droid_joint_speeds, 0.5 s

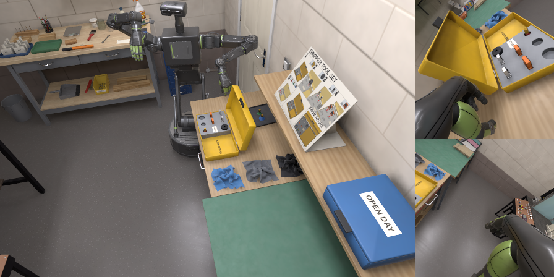R joints -17 134 60 103 -67 82 -131, 406 -213 505, 0 0 -100, 100 0 0, 96, tips 15 -12 123, 21 106 124, 4 106 125, -13 107 122, -28 104 102. L joints 106 80 -119 141 43 -76 89, 373 311 138, 0 0 -100, -94 -35 0, 19, tips 15 -23 124, 15 -71 125, 7 -43 74, -10 -40 66, -21 -39 60. Torso joints 423. Base. Camera 2005 266 1397, -68 -4 -73, 0 100 -6

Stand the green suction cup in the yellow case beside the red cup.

[0.00, 0.00, 0.00, -0.01, 0.00, 0.00, 0.00, 0.00, 0.000, 0.000, 0.000, 0.000, 0.000, 0.000, 0.000, 0.000, 0.000, 0.000, 0.000, 0.000, 0.000, 0.000, 0.000, 0.10, 0.68, 0.05, -0.19, 0.16, 0.30, -0.82, 0.80, 0.000, 0.000, 0.000, 0.000, 0.000, 0.000, 0.000, 0.000, 0.000, 0.000, 0.000, 0.000, 0.000, 0.000, 0.000, -0.001, 0.000, 0.000, 0.000]
